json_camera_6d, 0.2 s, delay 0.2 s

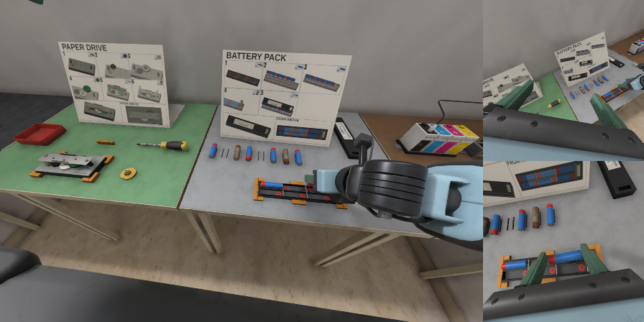R 221 49 445, 1 5 100, 100 3 -2, 64. L -208 -175 123, 36 -27 89, 72 68 -9, 110. Base. Camera 430, 0 -66 -75
{"right": {"position": [0.221, 0.049, 0.445], "rotation": [0.026, -0.998, 0.052, 1.000, 0.025, -0.016], "gripper": 0.064}, "left": {"position": [-0.208, -0.175, 0.123], "rotation": [0.585, -0.679, -0.443, 0.724, 0.683, -0.091], "gripper": 0.110}, "base": [0.000, 0.000, 0.000]}

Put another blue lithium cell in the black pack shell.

{"right": {"position": [0.229, 0.062, 0.450], "rotation": [0.083, -0.995, 0.058, 0.994, 0.078, -0.074], "gripper": 0.060}, "left": {"position": [-0.208, -0.175, 0.123], "rotation": [0.586, -0.679, -0.443, 0.724, 0.684, -0.090], "gripper": 0.110}, "base": [0.000, 0.000, 0.000]}
